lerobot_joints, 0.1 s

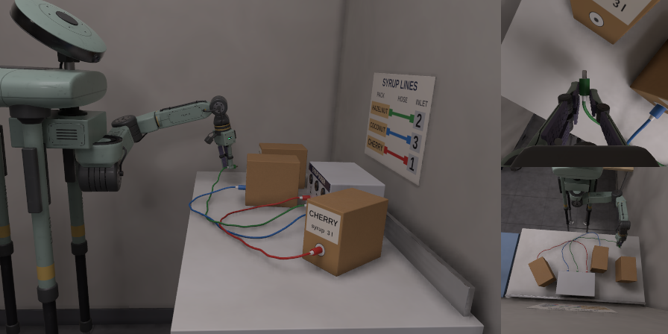R joints -94 100 73 94 -95 -95 -32, 631 394 99, 19 11 -97, 50 -87 0, 17. Torso joints 603. Base. Camera 542 -1194 500, 11 96 -25, 99 -10 5
{"j1.pos": -93.7, "j2.pos": 100.2, "j3.pos": 73.5, "j4.pos": 94.0, "j5.pos": -94.8, "j6.pos": -94.6, "j7.pos": -32.4, "grip.pos": 14, "t1.pos": 603.3, "forward.pos": 0.0, "left.pos": 0.0, "turn_left.pos": 0.0}

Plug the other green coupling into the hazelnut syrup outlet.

{"j1.pos": -91.5, "j2.pos": 98.5, "j3.pos": 74.1, "j4.pos": 86.9, "j5.pos": -94.6, "j6.pos": -93.7, "j7.pos": -13.2, "grip.pos": 0, "t1.pos": 601.8, "forward.pos": 0.2, "left.pos": 0.0, "turn_left.pos": 0.0}
